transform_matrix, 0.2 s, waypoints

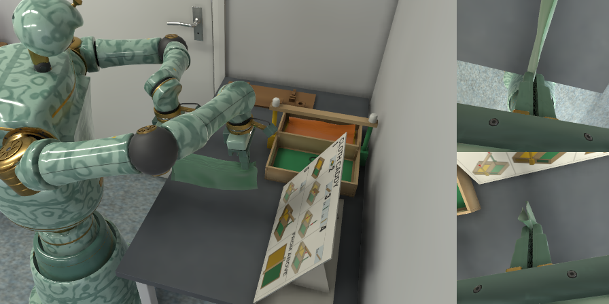R 581 -118 211, 13 -5 -99, -35 -94 0, 3. L 393 -50 210, 7 -3 -100, -35 -94 0, 3. Base. Camera 452 -920 971, 8 74 -66, 99 -10 0
right matrix: 0.928 -0.347 0.134 0.581 -0.344 -0.938 -0.048 -0.118 0.142 -0.002 -0.990 0.211; gripper: 0.003
left matrix: 0.935 -0.348 0.066 0.393 -0.347 -0.938 -0.029 -0.050 0.072 0.004 -0.997 0.210; gripper: 0.003
base: 0.000 0.000 0.000

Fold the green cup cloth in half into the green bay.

right matrix: 0.928 -0.347 0.134 0.582 -0.344 -0.938 -0.048 -0.118 0.142 -0.001 -0.990 0.211; gripper: 0.006
left matrix: 0.935 -0.348 0.065 0.393 -0.347 -0.938 -0.030 -0.049 0.071 0.005 -0.997 0.210; gripper: 0.005
base: 0.037 0.021 0.015
